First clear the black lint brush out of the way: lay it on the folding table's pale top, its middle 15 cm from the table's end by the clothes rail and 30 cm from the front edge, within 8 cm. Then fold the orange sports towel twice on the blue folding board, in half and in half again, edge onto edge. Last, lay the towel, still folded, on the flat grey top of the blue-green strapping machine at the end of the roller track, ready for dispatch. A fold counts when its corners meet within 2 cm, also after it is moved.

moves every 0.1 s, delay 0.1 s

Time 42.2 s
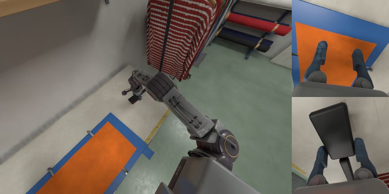C559 R487657351501600500427501568053e515571307 L378647182495600494422500563050e427566163 E448559

R522508541500469500500
R520512536500471500500
R515520526501480500500
R509527517
R504529509
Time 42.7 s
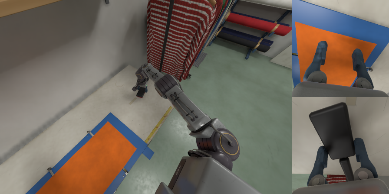C559 R496663367501600499406501534053e525586316 L378647182495600494422500563050e427566163 E448559

R501525503
R500516501
hold
hold
hold
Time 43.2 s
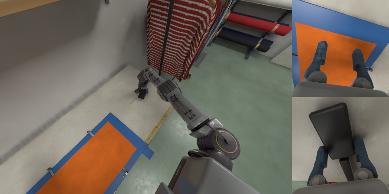C559 R496671368500600500405500533053e527593317 L378647182495600493422500563050e427566163 E448559

hold
hold
hold
R499500499
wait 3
R499501500499500500519
R499498500499499501500
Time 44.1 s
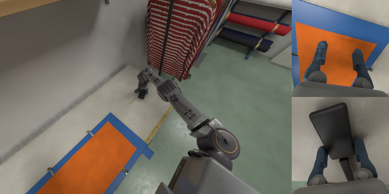C559 R496670368500600500406500533053e526593317 L378647182495600493422500563050e427566163 E448559

R500486501
R500471499500500501518
R496457491500501500500
R491453480499502500500
R483463461497504501497
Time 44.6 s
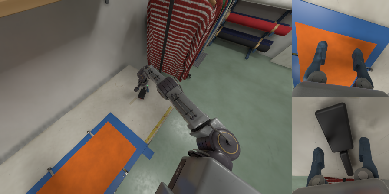C559 R495661367499600500405499533071e523581315 L378647182495600493422500563050e427566163 E448559

R477478445495506502494
R473490434494508502500
R471496431494508502496
R470498430494508502500
R470499429494508502497e482477463
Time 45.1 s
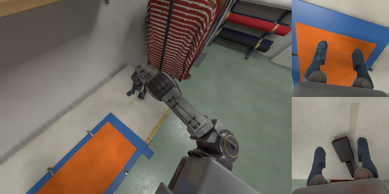C559 R484653343495600494409498541061e511565299 L378647182495600493422500563050e427566163 E448559

R470500429494508503500
R470500429494508503497
R470500429494508503500e492484470
R470500429494508502497e499483478 L500501500
R470499429494507502500e503484486 L500508501
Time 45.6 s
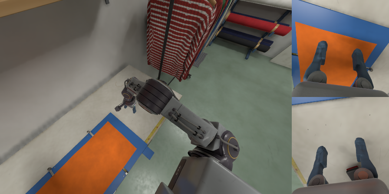C559 R471653313490599487415498552055e506557285 L378647182495600493422500563050e427566163 E448559

R470499430494507503497e503488490 L500517502
R471502433494507503500e501494493 L500525502
R473507438494507503500e497502496 L500529503
R480518454496505502500e493513502 L501531503
R487529471e490521505 L501531503
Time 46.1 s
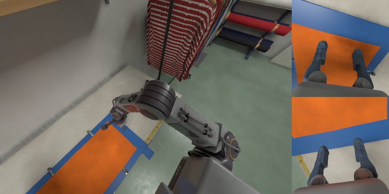C559 R459654285485597480421500561050e506555282 L378655183495600493422500563050e426571165 E448559

R494533486 L501529503
R498530495 L500525502
R500519498 L500517502
R500509500 L500509501
hold
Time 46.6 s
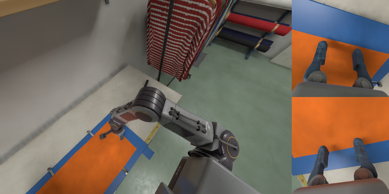C559 R456666280484597480422500562050e502563284 L378666184495600493422500563050e424577167 E448559

hold
hold
R500503500500501500500 L500503500500501500500
R500509501 L500508500
R500512501 L500510500
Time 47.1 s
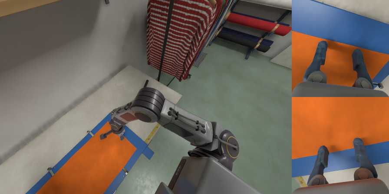C559 R456668280484597480422500563050e502564284 L378668184495600493422500563050e424577167 E448559

R500510500 L500508500
R499506500 L499505501
L499504500
R500502500 L500504500
R500502499 L500503500
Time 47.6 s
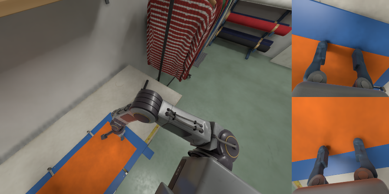C559 R456670280483597480422500563050e501567284 L378670184495600493423500563050e424579168 E448559

R500503499500500500460 L500502500500500500460
R499502500500500500460 L500502500500500500490
R500501500500500500460 L500502500500500500490
L500502499500500500490
R501501500500500500490 L501502499500500500490
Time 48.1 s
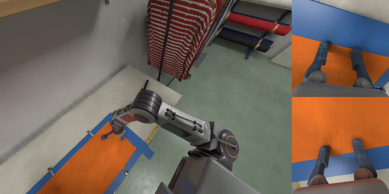C559 R456670280483596480422500563034e501567284 L378670184494600494423500563039e424579168 E448559

R501501500500500500490 L501503499500500500490
R500502500500500499490 L501503499499500500490
R500502500500500499490 L501503500499500500490
R501502500500500500490 L501502500500500500490
R501502499500500500490 L501502499500500500490
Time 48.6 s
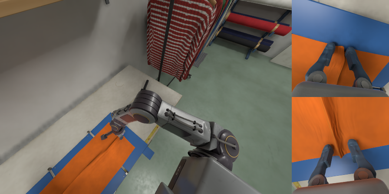C559 R456670280484597480422500563022e501567284 L378671184494600493423500563017e424579168 E448559

R501502499500500500490 L501502499500500500492
R501502500500500500490 L501503499500500500494
R501502500500500500490
R501502500500500500492
R501502500500500500494 L501502499500500500495
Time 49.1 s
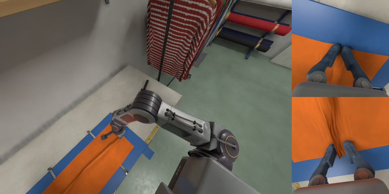C559 R456671280483597480422500563011e501567284 L378671184494600494423500563003e424579168 E448559

R501502500500500500494
hold
R501502500 L500502500
L501503500
hold
hold
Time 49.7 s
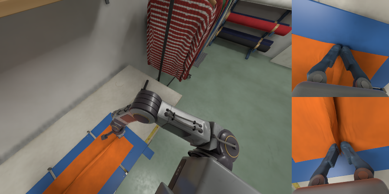C559 R456671280483596480422500563002e501568284 L378671184494600494422500563000e424580168 E448559

R501502499
L501502499
hold
hold
L501503499
hold
hold
hold
L501502500
R500503500
hold
R501502500 L501503499
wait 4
R501503499
L501502499
R501502500
hold
L501503499
hold
R501503499
hold
R501502500
hold
hold
R501503499
hold
R501502500 L501502499
hold
hold
hold
L501503500499500500514
hold
L501502499
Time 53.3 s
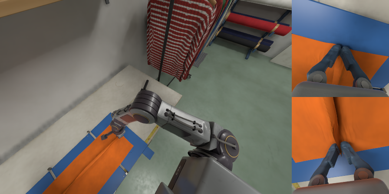C559 R456671280483596480422500563002e501568284 L378671184494600493422500563000e424580168 E448559

hold
hold
L501503499
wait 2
L501504499500500500515
L501503499
hold
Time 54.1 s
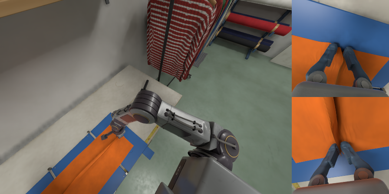C559 R456671280483596480422500563002e501568284 L378671184494600493422500563013e424579168 E448559

L501502499
L502502499
hold
L502502500500500500512
hold
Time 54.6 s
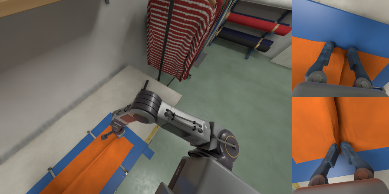C559 R456671280483596480422500563002e501568284 L378670184494600493422500563032e424579168 E448559

hold
hold
L501503499500500500511
L501502499
hold
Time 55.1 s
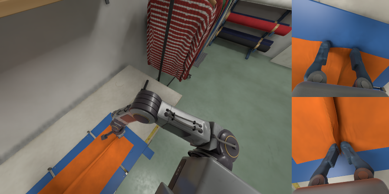C559 R456671280483596480422500563002e501568284 L378670184494600493422500563047e424579168 E448559

hold
L501502500
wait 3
L501496500
L502491500
L505491503
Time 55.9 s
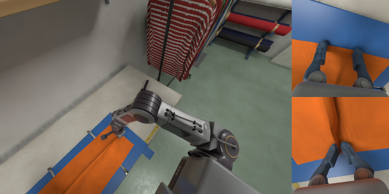C559 R456671280483596480422500563002e501568284 L378669184494600493422500563050e424578167 E448559

L508495506
L507502506
L505507504
L502507501
hold
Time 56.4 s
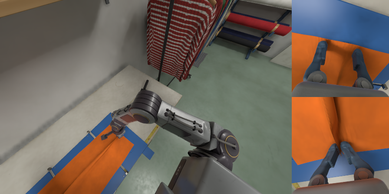C559 R456671280483596480422500563002e501568284 L380670186494600493422500563050e424578167 E448559

hold
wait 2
L501502500500500499500
R501503499500500499505 L500503499
L500503500
L500503499
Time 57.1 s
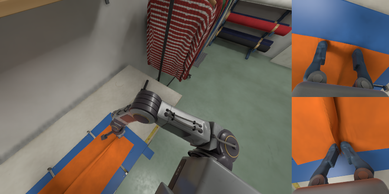C559 R456671280484597480422500563003e501568284 L380670186495600493423500563050e424578168 E448559

R501502499 L501504499
R501502500500500500495 L501504499500499500490
L501503499500499500490
R501503500 L501503499499500500490
hold
L501502499499500499490
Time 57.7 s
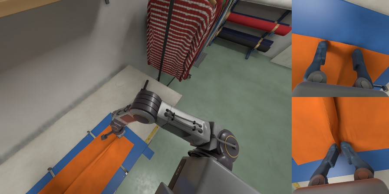C559 R456671280484597480422500563002e501568284 L380670186494600493422500563041e424578168 E448559

R501502499 L502503499500500499490
L502503499500500500490
L502503499500500500490
L502503499500500500490
L502503499500500499490
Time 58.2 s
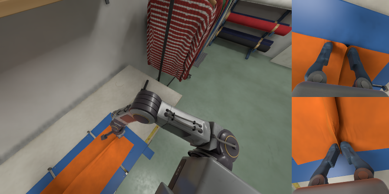C559 R455671280484597480422500563002e501568284 L380670186495600494422500563026e424578167 E448559

R501503500 L502503499499500499490
L501502499499500500490
L501502499500500500492
L501502499500500500494
L501502499
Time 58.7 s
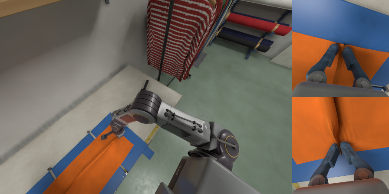C559 R455671280484597480422500563002e501568284 L380671185495600493422500563003e424579168 E448559

L501502500
R502502499
L501503500
hold
R501503500
L501502500
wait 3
R501502500
L501503500
hold
L501502500
R501503500
hold
hold
L501503500
hold
R501502500
L501502500
hold
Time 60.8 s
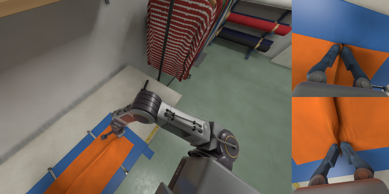C559 R455671280484597480422500563002e501568284 L380671185495600493422500563002e424579168 E448559

R501503500
hold
hold
L501503500
hold
hold
L501502500
R502502500
hold
hold
R501503499 L501503500
hold
hold
L501502500
hold
R501502500
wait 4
L501500500500500500508
L501498499500500500523
L504497497
L507497495
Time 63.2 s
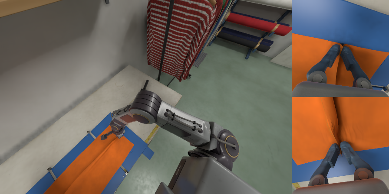C559 R455671280484597480422500563002e501568284 L380670185495600493422500563006e424578167 E448559

L507500495
hold
L502502499
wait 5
L501502500
hold
L500503500500500500512
hold
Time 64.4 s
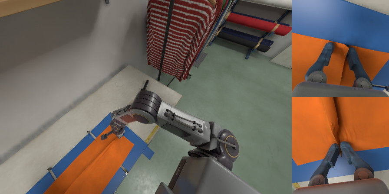C559 R455671280484597480422500563002e501568284 L382670184495600493422500563025e424577165 E448559

L499502501500500500523
L498502502
L497503503500500499525
hold
L498502502
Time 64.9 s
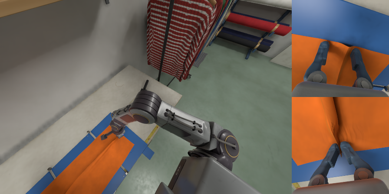C559 R455671280484597480422500563002e501568284 L381670185495600494422500563055e424578167 E448559

hold
hold
hold
hold
L501498500
L501494500
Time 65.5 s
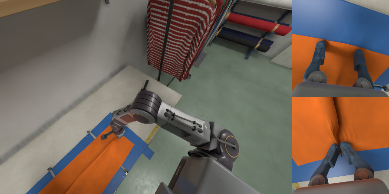C559 R455671280484597480422500563002e501568284 L381670185495600494422500563056e424578167 E448559

L503492498
L505493497
hold
hold
hold
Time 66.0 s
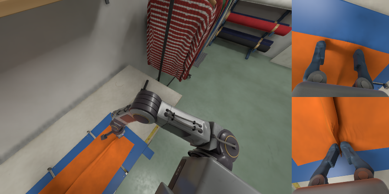C559 R455671280484597480422500563002e501568284 L382668184495600494422500563056e424576165 E448559

L501500499500500500482
hold
hold
hold
hold
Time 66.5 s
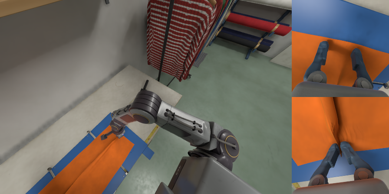C559 R455671280484597480422500563002e501568284 L382668184495600494422500563038e424576165 E448559

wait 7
L500503500
L500508500
L500511500
L500510500
L501507500
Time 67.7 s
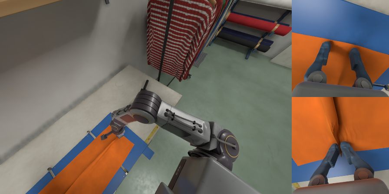C559 R455671280484597480422500563002e501568284 L382670184495600494422500563037e424578166 E448559

hold
L502505499
L502504499
L502503499499500500490
L502503500499500500490
L502503500499500500490
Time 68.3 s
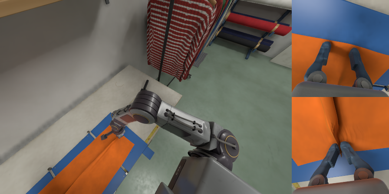C559 R455671280484597480422500563002e501568284 L382670184495600494422500563033e424578166 E448559

L502503499500500499490
L501503499500500499490
L501503499500500500490
L501502499499500500490
L502502499499500500492
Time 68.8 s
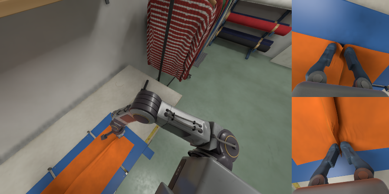C559 R455671280484597480422500563002e501568284 L382671184495600493422500563009e424578166 E448559

hold
L501502500500500500497
L501503500
hold
L501503499500500500505
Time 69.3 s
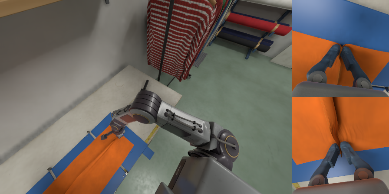C559 R455671280484597480422500563002e501568284 L382671184495600493422500563002e424578166 E448559

hold
hold
hold
L501502499500500499495
hold
L501503500
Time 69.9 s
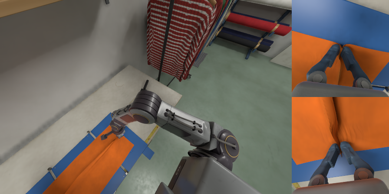C559 R455671280484597480422500563002e501568284 L382671184495600494423500563004e424578166 E448559

hold
hold
hold
hold
hold
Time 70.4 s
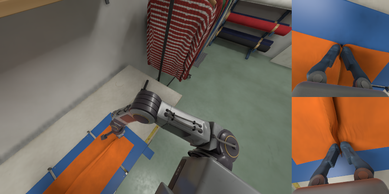C559 R455671280484597480422500563002e501568284 L382671184495600494423500563002e424578166 E448559

hold
hold
hold
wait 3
R498492502e503495503 L497492503500499501500
R495481505501500501500e507488506 L491479506
